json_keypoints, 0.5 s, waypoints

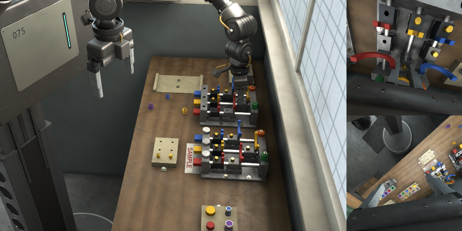R 312 42 406, 0 0 -100, 0 100 0, 110. L 442 570 67, 11 6 -99, -47 88 0, 24. Base. Camera 875 -577 964, -42 65 -63, 84 54 0
{"right": {"points": [311.3, 41.7, 525.6, 311.9, -23.0, 405.4, 311.5, 107.0, 405.8]}, "left": {"points": [428.3, 562.2, 185.5, 431.8, 589.1, 66.6, 452.3, 550.7, 66.5]}, "base": [0.0, 0.0, 0.000]}

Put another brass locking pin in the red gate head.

{"right": {"points": [311.4, 42.0, 525.6, 311.9, -22.7, 405.5, 311.5, 107.3, 405.8]}, "left": {"points": [419.7, 529.9, 256.0, 424.7, 557.7, 137.4, 440.0, 516.9, 136.4]}}
